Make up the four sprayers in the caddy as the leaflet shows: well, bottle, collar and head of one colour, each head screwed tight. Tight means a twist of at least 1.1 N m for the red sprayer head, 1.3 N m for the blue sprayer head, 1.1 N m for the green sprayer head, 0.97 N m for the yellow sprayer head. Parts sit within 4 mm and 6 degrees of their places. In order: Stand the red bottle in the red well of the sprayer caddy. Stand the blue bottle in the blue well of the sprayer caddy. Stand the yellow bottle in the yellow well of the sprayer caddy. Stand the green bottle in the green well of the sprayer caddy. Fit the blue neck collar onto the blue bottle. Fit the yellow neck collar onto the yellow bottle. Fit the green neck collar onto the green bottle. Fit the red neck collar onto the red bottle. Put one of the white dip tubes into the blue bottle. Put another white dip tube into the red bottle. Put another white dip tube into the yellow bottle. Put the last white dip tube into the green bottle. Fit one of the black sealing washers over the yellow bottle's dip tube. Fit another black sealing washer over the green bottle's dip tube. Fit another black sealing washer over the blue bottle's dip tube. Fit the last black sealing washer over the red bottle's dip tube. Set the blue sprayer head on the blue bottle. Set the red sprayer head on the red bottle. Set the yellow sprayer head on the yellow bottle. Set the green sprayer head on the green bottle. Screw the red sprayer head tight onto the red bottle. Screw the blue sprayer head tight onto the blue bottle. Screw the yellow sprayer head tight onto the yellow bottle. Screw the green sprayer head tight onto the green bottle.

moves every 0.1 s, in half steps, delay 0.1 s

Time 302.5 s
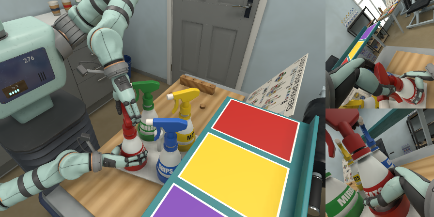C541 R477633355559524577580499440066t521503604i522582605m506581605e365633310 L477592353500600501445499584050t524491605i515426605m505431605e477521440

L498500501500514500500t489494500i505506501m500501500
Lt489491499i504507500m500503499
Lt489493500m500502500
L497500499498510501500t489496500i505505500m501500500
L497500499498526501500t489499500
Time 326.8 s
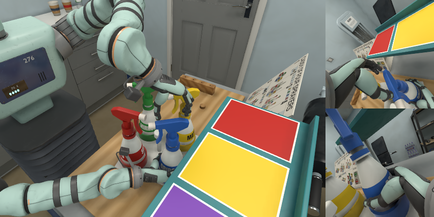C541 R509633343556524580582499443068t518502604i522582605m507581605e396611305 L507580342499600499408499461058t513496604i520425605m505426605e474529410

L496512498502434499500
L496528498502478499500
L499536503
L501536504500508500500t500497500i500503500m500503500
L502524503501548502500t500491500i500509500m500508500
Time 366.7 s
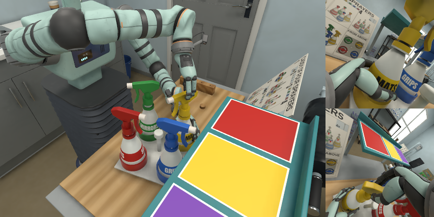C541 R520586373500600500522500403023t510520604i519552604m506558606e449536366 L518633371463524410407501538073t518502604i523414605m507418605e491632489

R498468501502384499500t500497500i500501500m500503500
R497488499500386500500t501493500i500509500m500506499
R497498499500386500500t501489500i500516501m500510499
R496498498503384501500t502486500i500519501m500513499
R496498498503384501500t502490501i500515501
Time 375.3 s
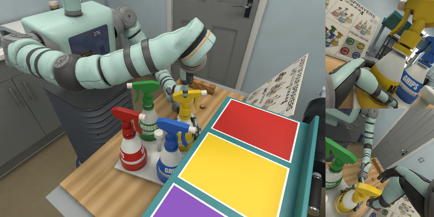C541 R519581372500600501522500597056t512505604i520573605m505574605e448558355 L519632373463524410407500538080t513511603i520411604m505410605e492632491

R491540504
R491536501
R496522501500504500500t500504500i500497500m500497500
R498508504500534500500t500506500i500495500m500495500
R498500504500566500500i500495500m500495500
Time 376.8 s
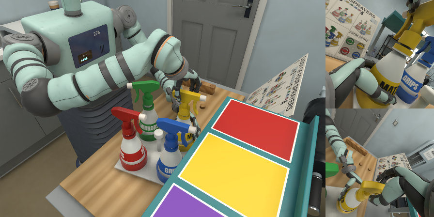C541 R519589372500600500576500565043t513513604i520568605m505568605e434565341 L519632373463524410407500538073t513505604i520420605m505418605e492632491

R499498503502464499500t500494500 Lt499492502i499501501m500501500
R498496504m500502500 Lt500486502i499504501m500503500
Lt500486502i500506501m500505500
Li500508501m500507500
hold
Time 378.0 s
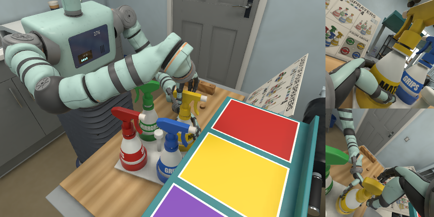C541 R519589372500600501559499581056t512505604i520573605m506574605e438566345 L519632372464524410407500537072t513503605i521419605m505417605e492633490

Lt500497500i500502500m500502500
Lt500501500i500499500m500499500
Lt500501500i500498500m500498500
Lt500502500i500498500m500498500
Lt500502500i500497500m500497500
L498498501t500505499i500494499m500495500
Lm500496500
hold
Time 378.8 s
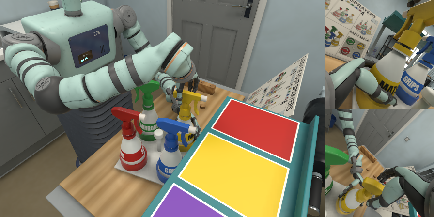C541 R519589372500600501559499581056t512505604i520573605m506574605e438566345 L519632372465524410407500536080t513508604i521413605m505412605e491633490

hold
hold
hold
hold
L497496502
hold
L497496502
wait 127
R497472502 L506492523
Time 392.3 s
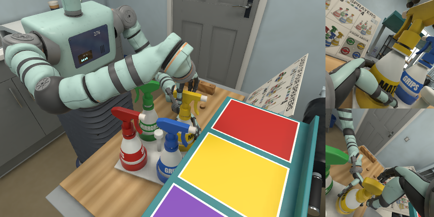C541 R519589372500600501559499581056t512505604i520573605m506574605e438566345 L519632372465524410407500536080t513510603i521411604m505410605e491633490

R494448502498498501500t500501500 L515486548
R474438512498484501500i500499500m500499500 L522482572
R451438520500472500500 L517480587
R426458530500464500500 L479482584
R406484536500460500500 L438488570e464512569
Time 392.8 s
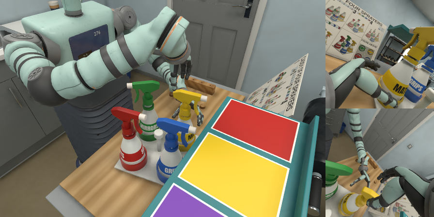C541 R512576375500600500547500588055t512506604i520573605m505573605e437560344 L522628389465525410407500536080t513510603i521411604m505410605e494632504

R401500535501462502500 L414494555e444522554
R407508530501464502500 L402496541500504500500e427528539
R430514525501470502500 L398500524e420530520
R453516519502478503500 L402504505e419528501
R473512510502488503500 L427510469e439526466
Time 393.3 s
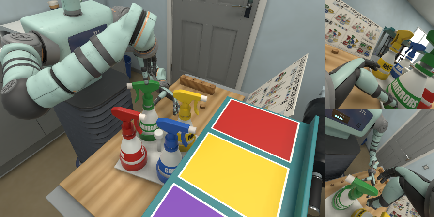C541 R489578383501600499517500599054t512506604i520573605m505573605e427563336 L498628401464525410407500537080t513510603i521411604m505410605e476638517

L452514436
L470512433
L480506448
L488502467
L492502481
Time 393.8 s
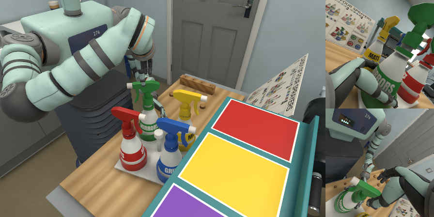C541 R488579384500600500513500599054t512506604i520573605m505573605e426564336 L488631386464525410407500538080t513510603i521411604m505410605e465643504

L496500493
hold
R499498503
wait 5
R499498503
hold
hold
hold
hold
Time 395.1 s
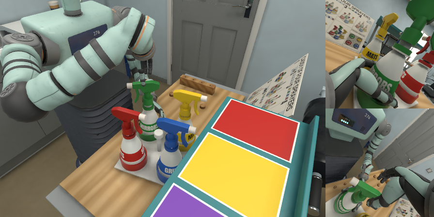C541 R488579384500600500513500599054t512506604i520573605m505573605e426564336 L487632385464525410407500537080t513510603i521411604m505410605e464644501

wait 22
L497496499
R495506503 L497496492
R491516504 L498498487
R492518503 L498498489
R497516502 Lt500493501i499506501m500503500
R498514501 Lt500487501i499512501m500509500
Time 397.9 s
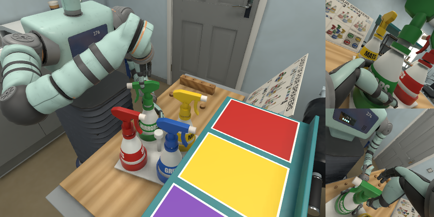C541 R487583384500600500513500599054t512506604i520573605m505573605e425567335 L487632382464525410407500538080t513510603i521411604m505410605e464644499

R499512503 Lt500484501i500515501m500513500
R498510504 Lt499500500i500500501m500513500
R497506502 Lt499493501i500503501m500502501
R498504501 Lt500480500i499511501m500508500
R499502503 Lt501463498i499520500m500513500
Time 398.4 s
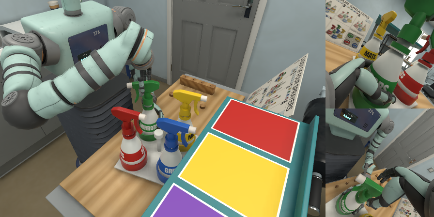C541 R486586385500600500513500599054t512506604i520573605m505573605e424569335 L487632382464525410407500537074t513505604i520417606m505418605e463644499

R499500503 L497498502t502461496i499520500m500517499
R498500501500508500500t500503500i500497500m500497500 L495498503
R499500503498544501500t500508500i500492500m500492500 L497502502m499517499
R501498504498584501500t500512500i500488500m500488500 L497506502
R498496504499602498500t500501500i500498500m500497500 L497510502
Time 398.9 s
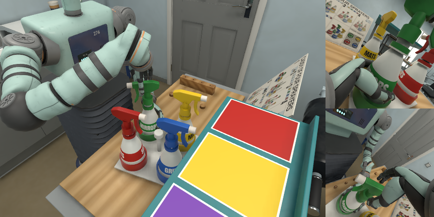C541 R487587385499600500528501596049t513508605i520570605m505570605e422570334 L487632383464524410407500538067t514499604i521421605m506418605e463644499

R499496503501604497500t501509499i500496499m500496499e456476481 L498514501
R501498504502604499500t500501500i500497500m500498500 L498512501500500500500
R504498502502604499500t501504500i500497500
R506498501499604498500t503515497i499493499m499491498
R503498501500606500500t503518496i499493498m499490497
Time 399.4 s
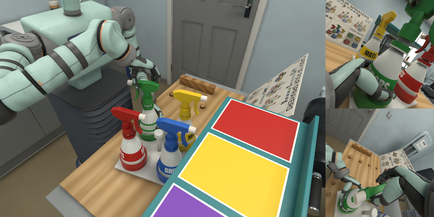C541 R487587385499600500595501530037t511514605i520562605m506565605e412560330 L486632383463524410407501538067t517499604i522420605m506418605e463644499

R503498501502606499500t503514498i499496499m499493498e545426532
R503498501500604500500t503512498i500496500m499489498
R503496501500604500500t503511498i500497500
R503496498500606500500t503513497i500495499m499487497
R502498499498606501500i500496499m499489497
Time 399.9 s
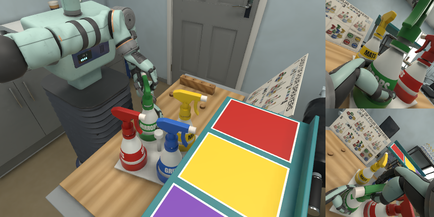C541 R488588385500600501577501436026t512520604i519555604m506562605e425538340 L486633383463524410407501538067t517499604i523420605m506418605e463644499

R500500500498606504500t502511498i500498500m499490498e544392617
R497500499498606504500t502508499i500501501m499492498e529374659
R499496498500590500500t501504499m499495499e515392668
R502482499501512497500t500501500i500501500m500499500e484442573 L500510500
R501468502501430497500t500499500i500500499m500501500
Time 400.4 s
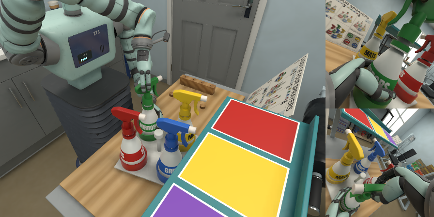C541 R488588385499600500492500400022t513522604i519552604m506560605e434508376 L486633383463524410408501538067t518499604i523420605m506418605e463644499

R496458501502392499500t501498500i500500499m500503500
R494454499500384500500t500495500i500506500m500505500
R497470502500384500500t500489501i501514502m500510500
R497490502503384501500t500484501i501520502m500514500
R497498499503384501500m500510500
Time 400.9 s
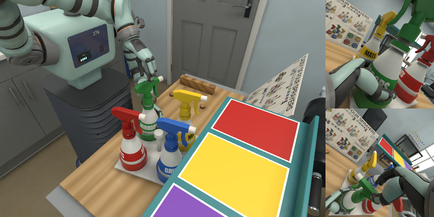C541 R488579385499600500574500433031t512518604i519558604m506565605e418512354 L486633383463524410407501538067t518499604i523420605m506418605e463644500

R496498498502384499500i500510500
R496498498502384499500
R496498498502386499500
R499498498503386501500
R501498497503384501500
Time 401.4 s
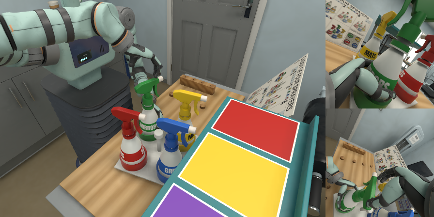C541 R487579385499600498593501536058t513504605i520574605m506574605e406534334 L486633383463524410407501538067t518499604i523420605m506418605e463644500

R501498497506384501500
R499502498504390502500
R498516501503432501500
R499530503503476501500
R498536501
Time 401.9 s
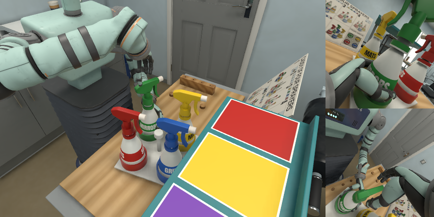C541 R487580385500600500525500597058t513504605i520574605m506574605e418548333 L486633383463524410407501538067t518499604i523420605m506418605e463644499

R499534498
R500520500
hold
hold
hold
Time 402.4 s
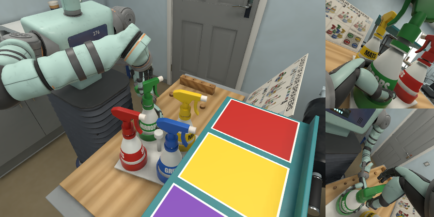C541 R486587385500600500523500597058t513504605i520574605m506574605e418553333 L486633383463524410407501538067t518499604i523420605m506418605e463644499

hold
R499498498
R501500497
hold
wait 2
R500498500500550500500t500504500i500494500m500494500
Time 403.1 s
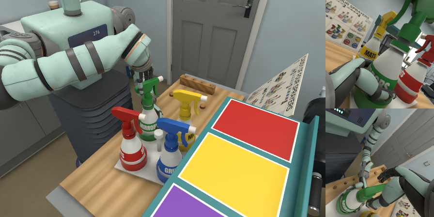C541 R487588385500600500523500597058t513504605i520574605m506574605e418553333 L486633383463524410407501538067t518499604i523420605m506418605e463644499

R501498502498600501500t500509500i500488500m500489500e440458485
R499498503499614498500t500510499i500488500m500491500
R501498502499616498500t501510500i500493500m499501500
R501498502502616499500t501510500i500495500
R504498502501616497500t502505500m499495499
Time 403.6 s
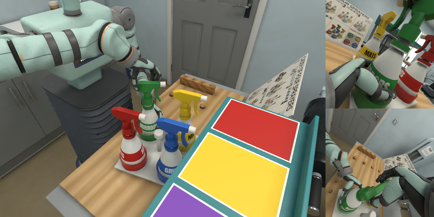C541 R487588385498600499592502540045t511511605i520562605m507573606e408541332 L486633383463524410407501538067t518499604i523420605m506418605e463644499

R506498501499616498500t503517497i499492498m499486498
R506498501499616498500t504530491i498486496m498479495
R504498499499616498500t504533489i498485495m498479494
R504498499497618499500t505529490i499487497m499481495
R503496498496618501500t504521493
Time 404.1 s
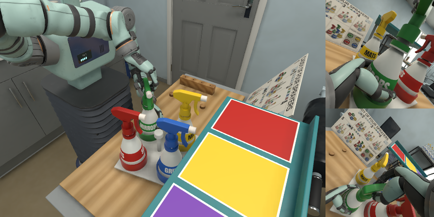C541 R488589385500600502577502437020t511525602i518550602m505563604e418522346 L486633383463524410407501538067t518499604i523420605m506418605e463644499

R502496496497618502500t504516496i500493499m499488498
R502498496497618502500t503511498i500497500m499492499
R501496497497600502500t503507498i500499500m499496499e541466617
R499484498497518499500t501503499i499500500m500498499
R500472500499432498500t500501499i500501499m501500499
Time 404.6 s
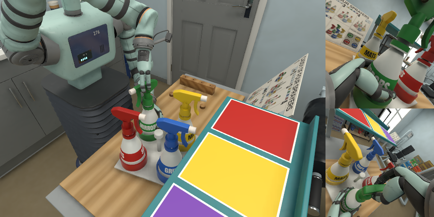C541 R488588385499600500493500400020t510523604i519549604m506561605e434508377 L486633383463524410408501538067t518499604i523420605m506418606e463644499

R496458501500394500500t500499500i500501500m501502500
R496454501500384500500t500498500i500502500m501504500
R497470502502384499500t500497500i500503500m500504500
R496488501503384501500t501490500i500513501m499509500
R496496501501384502500t502485501i501519502m499513501
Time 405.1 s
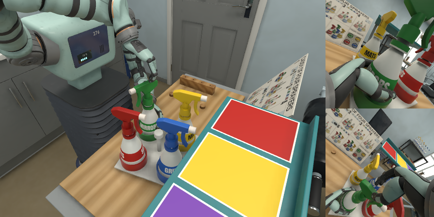C541 R488579386499600500581501441024t510521603i519552603m506563604e418513353 L486633383463524410407501538067t518499604i523420605m506418605e463644499

R494498499500384500500t502484501i501520502m499513501
R496500498502384499500m500508501
R498500497503384501500i500507500m500502500
R498498497503384501500m500498500
R499498498504384499500
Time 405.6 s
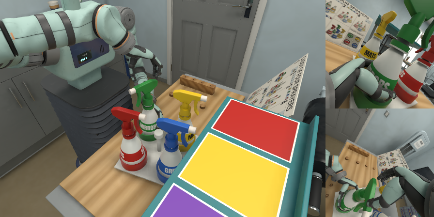C541 R487579385499600498589502546058t512505604i520574606m506576605e406534334 L486633383463524410407501538067t518499604i523420605m506418605e463644499

R499500498504384499500
R500502500503392501500
R501514502503432501500
R499530503503476501500
R498536501e503518498 L497510499
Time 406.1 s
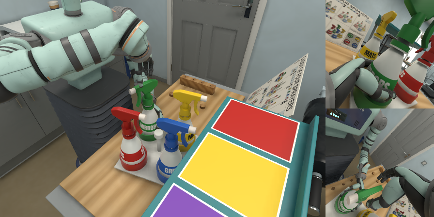C541 R487582384500600500524500597058t512504604i520574606m506574605e418549333 L486633383463524410407501538067t518499604i523420605m506418605e463644499

R498536501500508500500t500504501i500498500m500497500e498512497
R500522500498548501500t500510501i500493500m500492500e472492490
R499506503498592501500t500513500i500489500m500488500
R499498503500612500500i500489500m499500500
R501498502502616499500t501509500i500495500
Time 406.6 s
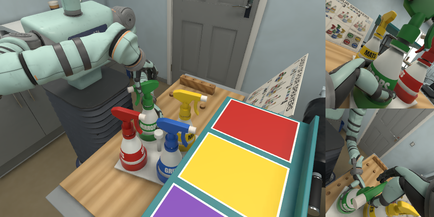C541 R487588385499600499565502576046t511511605i520566606m506570606e412548331 L486633383463524410407501538067t518499604i523420605m506418605e463644499

R501498502501616497500t502503500i500495500
R504498502499616498500t502504500
R506498501500618500500t502504500
R506498501499618498500
R504498499497616499500t502505500
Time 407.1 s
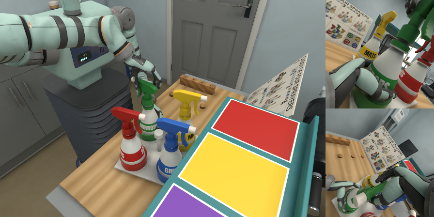C541 R487589385499600501597502475041t511513605i520560606m506573605e411530338 L486633383463524410407501538067t518499604i523420605m506418605e463644499

R505498497497616499500
R505498497497618499500t502502500i500499500
R502498496497618502500t503514497i499493498m500493499
R499498496497618502500t504527493i499487497m499487498
R499498496497608502500t505536488i498484495m499483496e546468620
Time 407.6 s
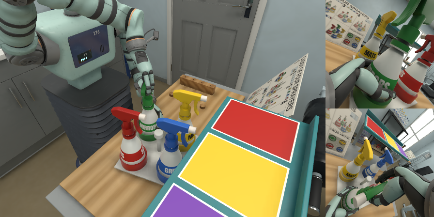C541 R488589385500600501521501402036t510515604i519556605m506571605e429511364 L486633383463524410408501538067t518499604i523420605m506418605e463644499

R501496497498568501500t505530489i499488496m499484496
Rt506524491i499489496m499485496
Rt505516495i499492498m500491498
Rt505509498i499495500m500495500
R498494501500494500500t503506499i499498500m500497500
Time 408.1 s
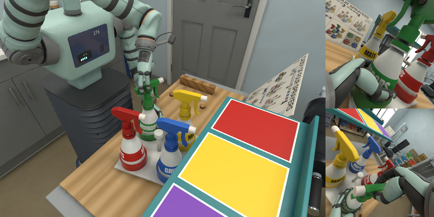C541 R488589384500600500480500402019t510525603i519549604m505564604e435507380 L486633383463524410408501538067t518499604i523420605m506418605e463644499

R498484501501452502500t501503499i500499499m500499500
R498472501501406502500t500501499i500500499m500501499
R497458502501388502500t499500499i501502499m500503500
R497452502501384502500t500499500i500503500m500504500
R497470502502384499500t500497500i500503500m500504500
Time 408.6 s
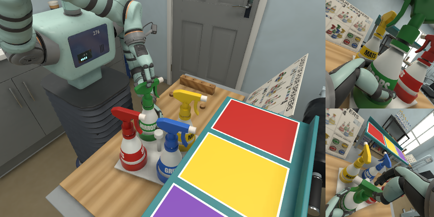C541 R488582385499600500547500412021t510524603i520550603m506564604e426507367 L486633383463524410407501538067t518499604i523420605m506418605e463644499

R497488502502382499500t501489501i500513501m500509500
R496496501500382500500t502483501i501519502m500514501
R494498499500384500500t502483501i501519501
R494498499503384501500i500513501m500507501
R496498498503384501500m500501500
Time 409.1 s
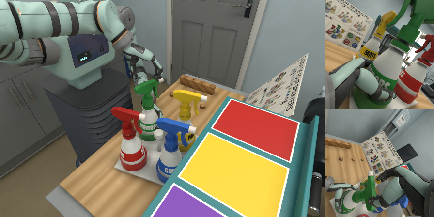C541 R487580386499600499600501503054t512508604i520570605m506579605e409526339 L486633383463524410407501538067t518499604i523420605m506418605e463644500

R499498498502382499500m500497500
R501496497502382499500t501499500m500496500
R501496497503384501500m500496500
R499500498504390499500
R500514500504430499500
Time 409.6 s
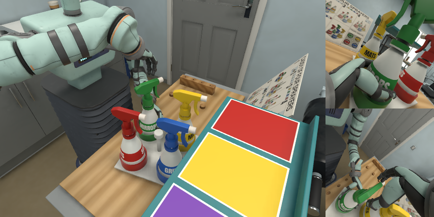C541 R487580385500600499543501590058t513504604i520574606m506576605e413544332 L486633383464524410407501538067t518499604i523420605m506418605e463644500

R499530503
R498536501
R498534501500506500500t500504500i500499500m500497500
R501520502498548501500t500510500i500493500m500492500
R501506502498592501500t500513500i500490500m500488500e442460485
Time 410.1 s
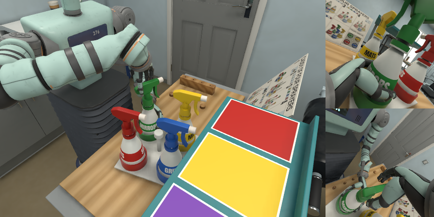C541 R487589385499600500531501595056t513506604i520574606m506574605e418552333 L486633383463524410407501538067t518499604i523420605m506418605e463644500

R499498503499612498500t500512500i500489499m500491500
R501496502501616497500t501501500i500499500m499499500
R502496503502616499500t502514498i500496499m499492498
R502498503502616499500t503526494i499491498m499485496
R504498502499616498500t505535490i499485497m499481495
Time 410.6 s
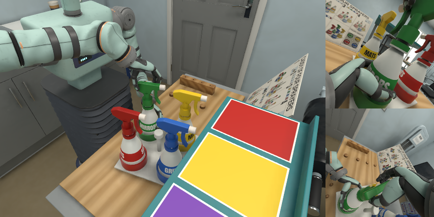C541 R487589385498600500598502519041t511514604i520564605m506570605e408537333 L486633383463524410407501538067t518499604i523420605m506418605e463644499

R506496501499618498500t505529490m499483495
R507494500499618498500t505525491i499490498m499482495
R506494498497618499500t504517494i499495499m499484496
R505494497496618501500t503512497i500497500m499488498
R502496496496618501500t503508498i500501501m499492499
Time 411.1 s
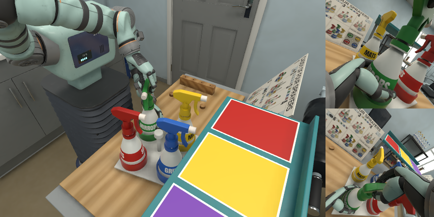C541 R488590385499600502561502421018t511526603i519551603m506561604e423518352 L486633383463524410408501538067t518499604i523420605m506418605e463644499

R502496496496616501500t502505499i501504501m499494499
R501496494497608502500t502502499i501505501m499496499e545470619
R501496497498568501500t502501500i501505501m499497499
R499496498497524499500t503501500i500504501
R498496497t503500500m499498499
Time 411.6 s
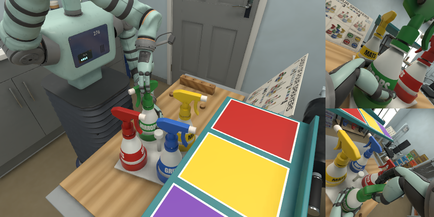C541 R489589385500600501481500402025t510522604i520557605m506561605e435507380 L486633383463524410408501538067t518499604i523420605m506418606e463644499

R499496498500502500500i500502500
Rt503501500m499499500
Rt503501500i500501500
R498496501500492500500t503500500m500499500
R498486501500450500500t501500500m500499500
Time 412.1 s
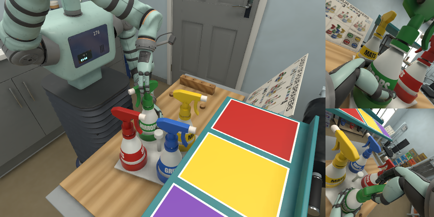C541 R488589384500600500481500402028t510520604i520559605m505562606e435507381 L486633383463524410408501538067t518499604i523420605m506418605e463644499

R498472501500408500500t499500500m500500499
R497460502500390500500t499498500i500501500m500502500
R497454502502386499500t500492500i500507500m500508500
R497470502502386499500t502486500i500513500m500513500
R497490499502384499500t502486500i500514500m500512500
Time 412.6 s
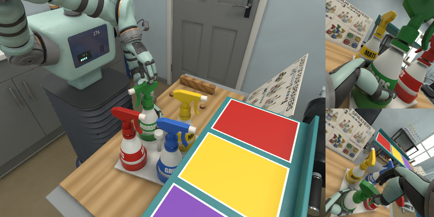C541 R488581385500600500566500425035t510516604i520563605m506565605e422509360 L486633383463524410407501538067t518499604i523420605m506418605e463644499

R497498499501384502500m500507500
R494498499501386502500
R497498499503386501500 Lt498465496
R499500498504384499500
R498500497504384499500
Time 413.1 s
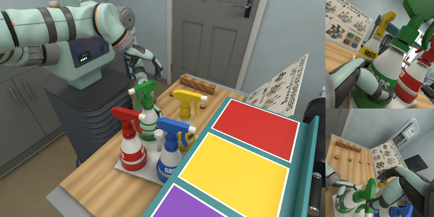C541 R487580385499600498597502526058t512504604i520575605m506574605e407530336 L486633383463524410407501538067t518499604i523420605m506418605e463644499

R498500497503386501500
R499500498503384501500
R501502502504392502500
R501514502504432502500
R499530503
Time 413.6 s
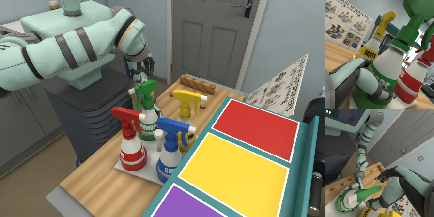C541 R487581384500600499528500596058t512504604i520575605m506574605e416547333 L486633383463524410407501538067t518499604i523420605m506418605e463644499

R497538502501496502500
R498538501500508500500t501504500i500496500m500497500
R501534502498550501500t501506501i500498501m500498500e471498488
R501528504499592503500t501512500i500494500m500495499e447472485
R501512504502606499500t500502500i500499500m500499500e451450494
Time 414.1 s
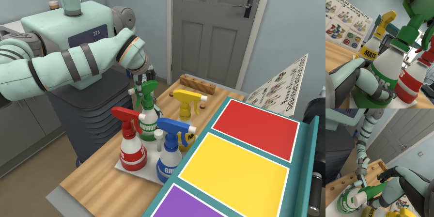C541 R487591385499600499548502588053t512508604i520572606m506573605e415552332 L486633383463524410407501538067t518499604i523420605m506418605e463644499

R502502503501606497500t501505500i500497500m499497500e463442503
R502500503502604499500t502509500i500497500m499495500
R502498503500604500500t502507500i500498500m499496500
R504496502499606498500t502505500i500498500
R506496501499608498500t503503500i500501500
